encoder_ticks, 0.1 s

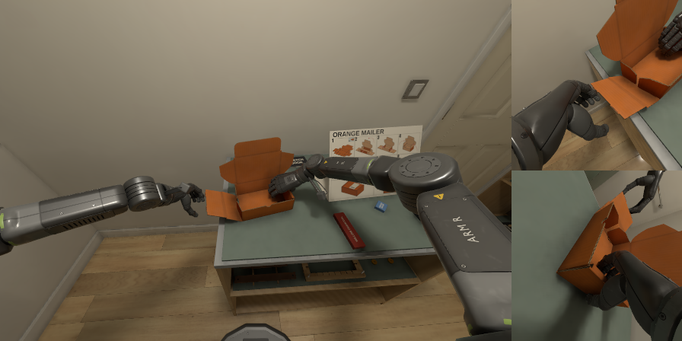R joints 92 22 -130 56 -12 41 60, 607 -110 828, 36 10 -93, -22 97 1, 44, tips 14 17 124, 20 78 125, 4 74 125, -12 72 121, -28 74 109. L joints 83 62 -98 112 53 -44 69, 489 212 893, -1 -29 -96, -100 3 0, 52, tips 15 -13 124, 22 -80 126, 4 -81 125, -12 -81 122, -27 -83 109. Torso joints 296. Base. Head 0 38. Camera 96 0 1397, 76 0 -65, 0 -100 0
3099,2293,571,2680,1915,2514,2733,44,14,17,124,20,78,125,4,74,125,-12,72,121,-28,74,109,2997,2755,930,3325,2653,1551,2838,52,15,-13,124,22,-80,126,4,-81,125,-12,-81,122,-27,-83,109,296,0,0,2048,2047,2481

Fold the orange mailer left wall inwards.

3091,2288,568,2676,1911,2507,2729,29,15,23,124,20,75,126,4,75,125,-12,72,121,-28,74,109,2960,2762,940,3327,2626,1597,2887,52,15,-13,124,21,-81,126,4,-81,125,-12,-81,122,-28,-83,109,296,0,0,2048,2046,2480
